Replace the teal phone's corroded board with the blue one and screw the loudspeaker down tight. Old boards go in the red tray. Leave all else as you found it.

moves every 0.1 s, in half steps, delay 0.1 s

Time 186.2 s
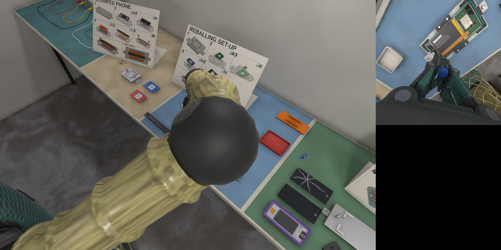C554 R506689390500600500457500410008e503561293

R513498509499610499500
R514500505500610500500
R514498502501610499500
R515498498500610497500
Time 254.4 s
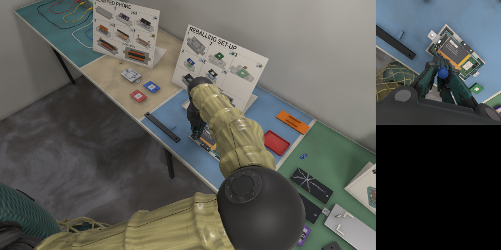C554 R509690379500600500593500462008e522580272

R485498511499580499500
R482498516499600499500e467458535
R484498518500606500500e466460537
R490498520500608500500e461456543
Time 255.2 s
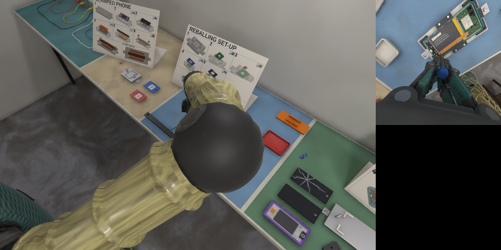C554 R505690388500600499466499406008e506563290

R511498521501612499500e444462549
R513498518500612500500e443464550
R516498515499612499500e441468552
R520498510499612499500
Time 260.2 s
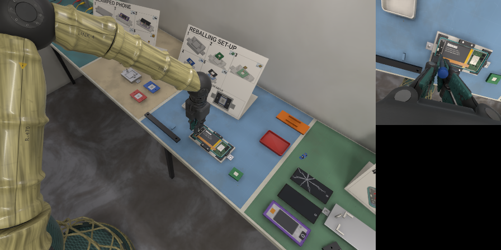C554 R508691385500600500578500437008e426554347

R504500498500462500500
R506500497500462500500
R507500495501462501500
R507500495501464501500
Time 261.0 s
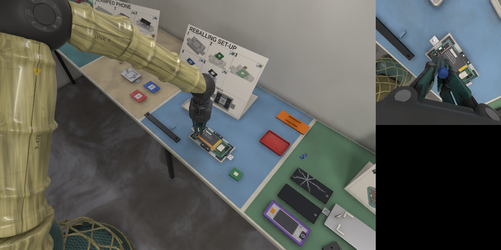C554 R510691384500600500599500489008e438549339

R507500501500464500500
R506500503500462500500
R506502503501462499500
R506502503501464499500
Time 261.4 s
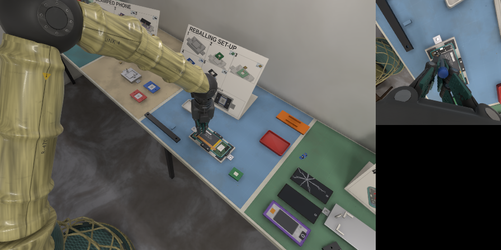C554 R512691385500600500598500518008e444548335

R506500503500464500500
R506500503500462500500
R506502503500462500500
R506500503500464500500
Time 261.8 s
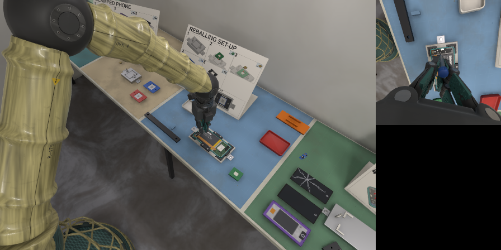C554 R513691385500600500589500545008e449547332

R507500504500464500500
R506502505500462500500
R505500507500462500500
R503500506500464500500
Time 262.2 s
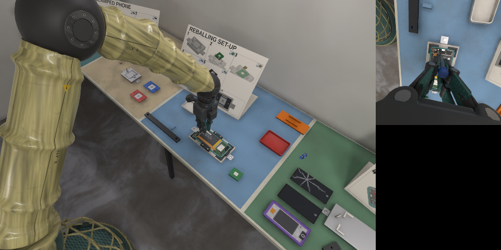C554 R515691386500600500573500568008e455547328

R503500506500464500500
R503500506500462500500
R505502507501462499500
R505500507501464501500
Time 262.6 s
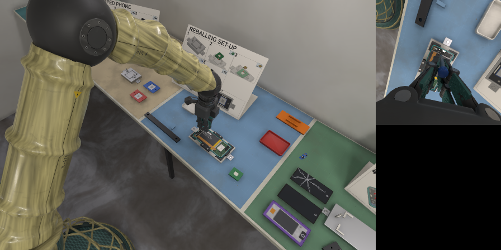C554 R516691387500600499551501586008e460547325

R502500507501464501500
R502502507500462500500
R500500508501462499500
R500502508500462500500
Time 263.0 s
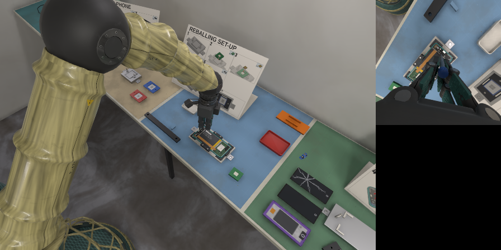C554 R516691389500600500525500597008e465547322

R502502507500464500500
R499500507501464501500
R499500507501464501500
R499502507501462499500
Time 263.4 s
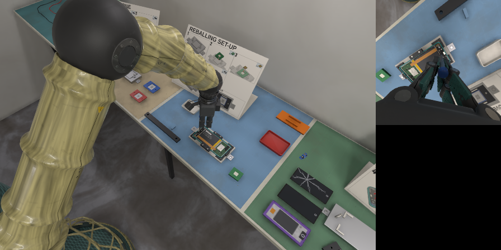C554 R516691390500600500497500600008e470548319

R498500509501462499500
R496502507500464500500
R496502507500464500500
R496502507501462501500
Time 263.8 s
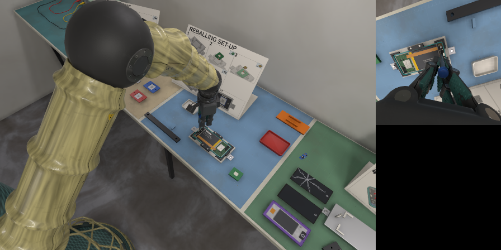C554 R516691392500600499470501595008e474549317

R496502507501462501500
R496500507501464501500
R495500506501464499500
R495502506501462499500
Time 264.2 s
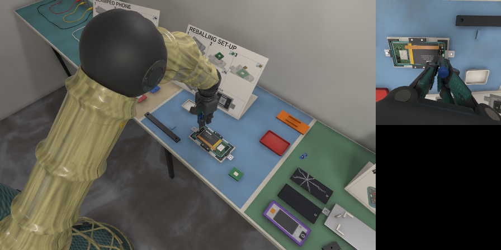C554 R515691393500600500444500583008e479551314

R493502505501462501500
R493502505501464501500
R493502505501464501500
R493502505500472500500
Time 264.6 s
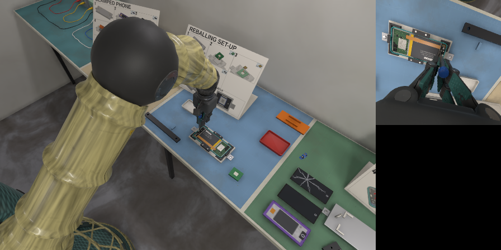C554 R514691394500600500425500566008e482552312

R497502503500486500500
hold
hold
R499502499501498501500
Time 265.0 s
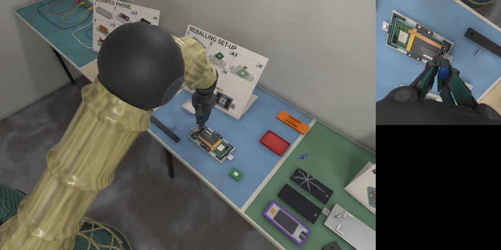C554 R514691395500600499417501556008e484553311

R496502502501486501500
R494502503500472500500
R492502503500464500500
R492502503501464501500
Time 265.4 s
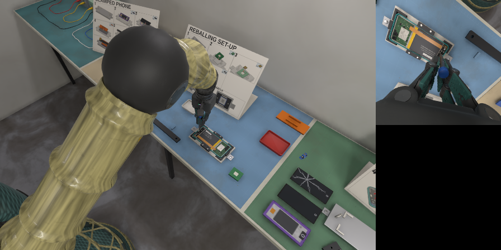C554 R513691395500600499410501543008e486554309

R493502502501464501500
R492502500501464501500
R492502500500464500500
R492502500500464500500
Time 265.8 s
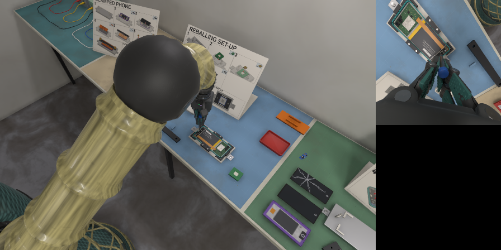C554 R512691395500600500401500517008e490555307

R492502500501464501500
R492502500501464501500
R492502500501464501500
R491502498501464501500
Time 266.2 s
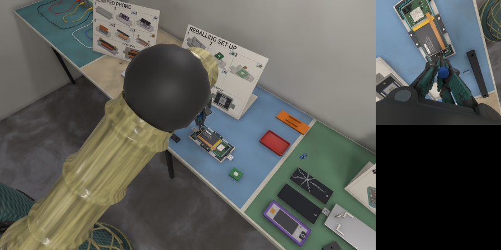C554 R510691396501600500401501489008e493557304

R491502498500462503500
R491502498499462501500
R493502496500464500500
R493500496501464501500
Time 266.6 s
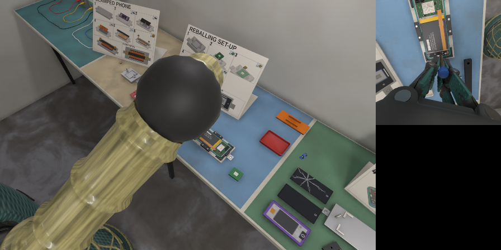C554 R509691395500600500406500465008e496559302

R493500496500464503500
R493502496499464501500
R493502496500464500500
R493502496500464500500
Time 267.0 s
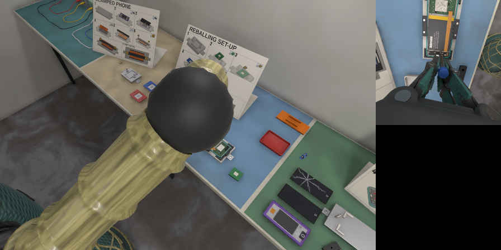C554 R507691394500600500422500438008e501561298

R494500495501464501500
R495500493500464503500
R495500493499464501500
R495500493500464500500
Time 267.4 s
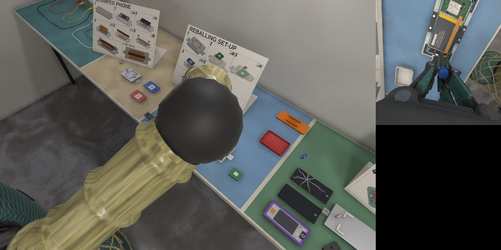C554 R506691393500600500442500419008e504564295

R494500495500464500500
R495500493500464500500
R497500494499464501500
R498500493500464503500
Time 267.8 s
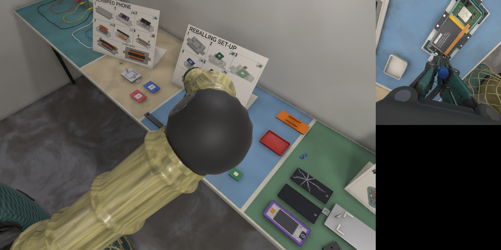C554 R505691392501600500466500406008e507566292

R498500493501464501500
R498502493500466500500
R498502496500478500500
hold
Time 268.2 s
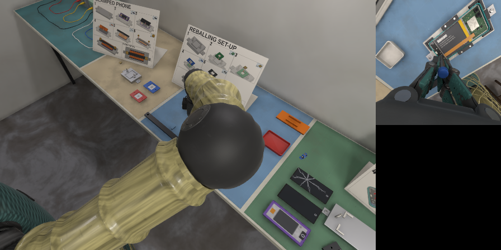C554 R505691390500600500491500400008e510568289

hold
R499500499499492501500
R497500497499484501500
R498500496500480500500
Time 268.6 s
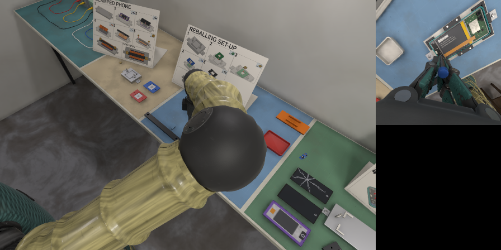C554 R505691390500600500495500400008e511569288

R498500496500480500500
R500498497500480500500
R503498497500480500500
R503498497500480500500
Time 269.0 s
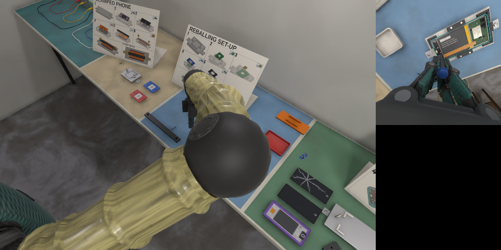C554 R505691389500600500512500401008e513570286

R503498500500484500500
R503498500500486500500e511512494
R503498500500488500500
R504500498500492500500
